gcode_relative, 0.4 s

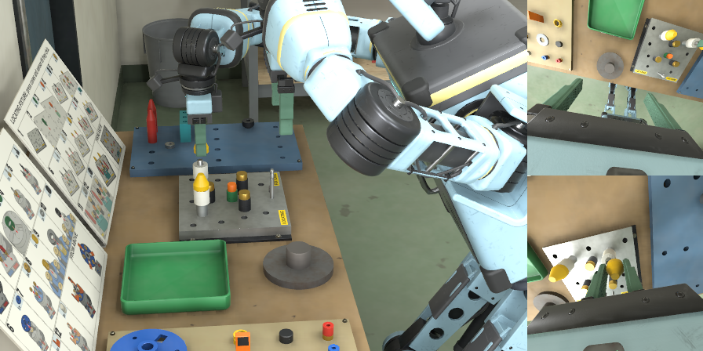R 534 -104 97, -1 -1 -100, 0 -100 1, 29. L 401 163 281, 0 0 -100, 0 -100 0, 110. Base. Camera 541 1476 855, -7 -88 -46, -100 9 0

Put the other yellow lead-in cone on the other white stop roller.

T1 G91 G1 X2.9 Y10.2 Z-3.6 A0.2 B0.4 C0.0 S0.0
